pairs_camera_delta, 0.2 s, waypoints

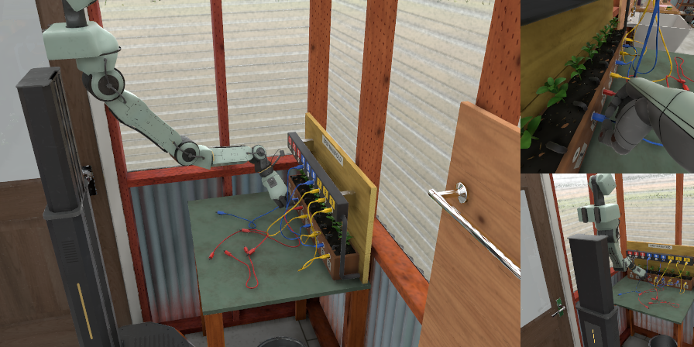R 136 125 2082, 48 61 62, 20 61 -76, 0, tips 22 42 129, 25 68 131, 8 52 89, -13 49 80. Base. Camera 1121, -2 -89 -45

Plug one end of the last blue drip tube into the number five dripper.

position x=+2 y=-1 z=+0 thumb thumb_x=+0 thumb_y=+0 thumb_z=-1 index index_x=+0 index_y=-1 index_z=-1 middle middle_x=+0 middle_y=+0 middle_z=+0 ring ring_x=+0 ring_y=+0 ring_z=+0 | base forward=+0 left=+0 turn_left=+0.0
